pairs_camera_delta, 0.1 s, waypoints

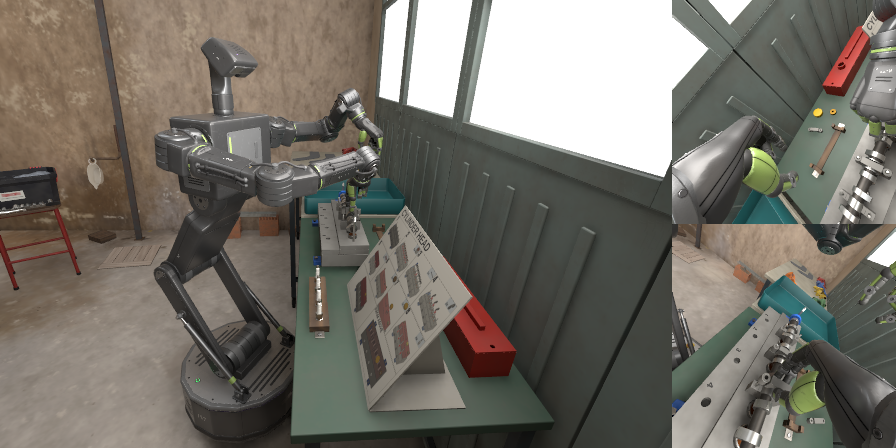R 52 -58 1148, -7 89 44, -7 -45 89, 9, tips 15 33 124, 24 57 125, 6 57 125, -10 43 56, -22 42 51. L 126 -254 1251, -3 92 40, -91 -20 37, 20, tips 15 -22 124, 15 -71 126, 7 -43 74, -10 -40 66, -21 -39 59. Base. Camera 1403, 3 -91 -40

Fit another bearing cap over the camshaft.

R: position x=+0 y=+4 z=+1 grip=-9 thumb thumb_x=+2 thumb_y=+19 thumb_z=-7 index index_x=-2 index_y=-9 index_z=-3 middle middle_x=+0 middle_y=-9 middle_z=-4 ring ring_x=+0 ring_y=-1 ring_z=+0 little little_x=+0 little_y=+0 little_z=+0 | L: position x=+0 y=+0 z=+0 rotation rx=-0.1 ry=+0.7 rz=+0.1 grip=+1 thumb thumb_x=+0 thumb_y=+1 thumb_z=+0 index index_x=+0 index_y=+1 index_z=+0 middle middle_x=+0 middle_y=+0 middle_z=-1 ring ring_x=+0 ring_y=+0 ring_z=-1 little little_x=-1 little_y=+0 little_z=+0
